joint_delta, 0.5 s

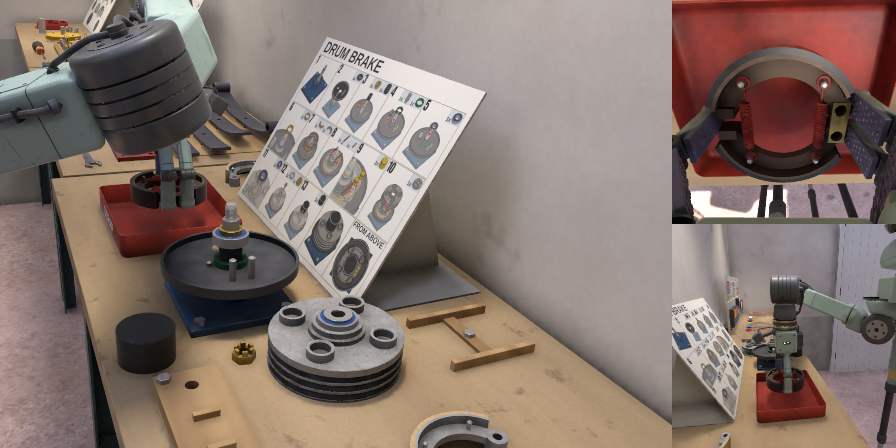R joints 20 108 -78 119 -68 91 81, 518 272 57, 0 -1 -100, 34 -94 0, 100. Torso joints 566. Base. Camera 672 -670 410, 9 92 -39, 100 -7 7

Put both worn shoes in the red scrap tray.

R495489475514479481510486 B500500500
